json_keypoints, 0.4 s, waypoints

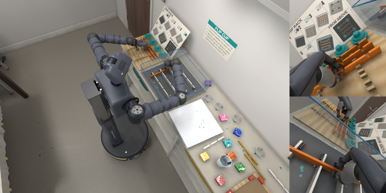R 554 124 36, 2 0 -100, 16 99 1, 1, tips 15 36 124, 24 51 126, 6 54 125, -10 43 56, -22 42 51. L 514 427 33, 26 -1 -97, -97 3 -26, 2, tips 15 -38 124, 24 -55 126, 7 -56 125, -9 -40 63, -21 -39 56. Base. Camera -105 -642 1274, 24 43 -87, 87 -50 0
{"right": {"points": [552.1, 123.9, 155.8, 552.5, 113.7, 35.8, 555.9, 134.8, 35.9], "thumb": [15.2, 36.4, 124.3], "index": [23.7, 51.4, 125.9], "middle": [5.9, 54.3, 125.4], "ring": [-9.7, 42.9, 55.7], "little": [-21.8, 41.5, 50.8]}, "left": {"points": [483.0, 427.6, 149.5, 503.3, 426.9, 30.7, 524.4, 426.2, 36.3], "thumb": [15.4, -38.4, 124.0], "index": [24.0, -55.1, 125.5], "middle": [6.6, -55.6, 124.9], "ring": [-9.5, -40.3, 62.9], "little": [-20.8, -39.4, 56.4]}, "base": [0.0, 0.0, 0.000]}

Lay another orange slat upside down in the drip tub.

{"right": {"points": [552.3, 124.2, 148.2, 552.8, 114.5, 28.2, 555.9, 134.3, 28.3], "thumb": [20.0, 50.2, 119.5], "index": [22.7, 48.1, 123.4], "middle": [6.1, 50.3, 123.1], "ring": [-9.8, 43.2, 55.6], "little": [-21.1, 40.7, 51.6]}, "left": {"points": [483.1, 427.6, 149.6, 504.4, 426.9, 31.1, 523.7, 426.2, 36.2], "thumb": [16.4, -48.1, 120.9], "index": [22.7, -49.2, 123.5], "middle": [6.2, -51.8, 123.7], "ring": [-9.6, -41.3, 57.3], "little": [-21.0, -40.7, 52.3]}}
